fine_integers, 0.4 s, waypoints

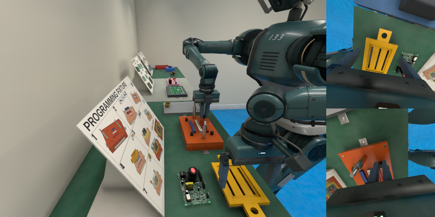R 327 -17 64, 0 0 -100, -100 0 0, 12. L 329 369 72, 0 0 -100, 100 2 0, 110. Base. Camera 540 643 400, -2 -91 -41, -100 4 -2
32680,-1713,6414,-22178,22224,-14,1157,32932,36866,7211,-21950,-22455,-70,11000,0,0,0

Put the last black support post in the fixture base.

32668,-1678,6175,-22203,22279,99,0,32928,36873,7227,-22037,-22342,-25,11000,-24,24,0
